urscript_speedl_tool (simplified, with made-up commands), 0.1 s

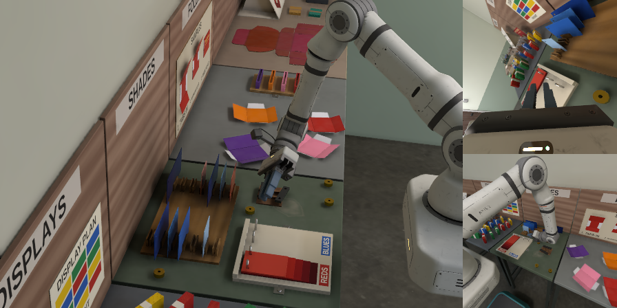R 138 962 1435, -32 38 -87, -46 74 50, 14. Base. Camera 1067, 3 51 86, 100 -5 0

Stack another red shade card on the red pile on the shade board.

speedl(in_tool([0.069, 0.102, -0.127, -0.02, -0.29, -0.66]), a=5)
rq_move(223)
set_base([0.000, 0.000, 0.00])
